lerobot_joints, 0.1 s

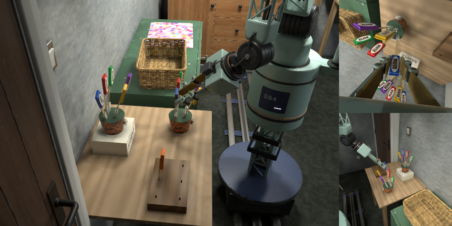R joints 3 33 136 -80 46 131, 539 -270 1016, -4 -71 -70, 84 35 -41, 31. Torso joints 162. Base. Camera 1433 158 1687, -70 -38 -61, -48 88 1
{"j1.pos": 3.3, "j2.pos": 33.3, "j3.pos": 136.3, "j4.pos": -79.8, "j5.pos": 46.2, "j6.pos": 130.7, "grip.pos": 17, "t1.pos": 161.8, "forward.pos": 0.0, "left.pos": 0.0, "turn_left.pos": 0.0}

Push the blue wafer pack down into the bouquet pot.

{"j1.pos": 3.5, "j2.pos": 34.3, "j3.pos": 136.9, "j4.pos": -81.6, "j5.pos": 45.9, "j6.pos": 133.0, "grip.pos": 17, "t1.pos": 161.7, "forward.pos": 0.1, "left.pos": 0.1, "turn_left.pos": 0.0}
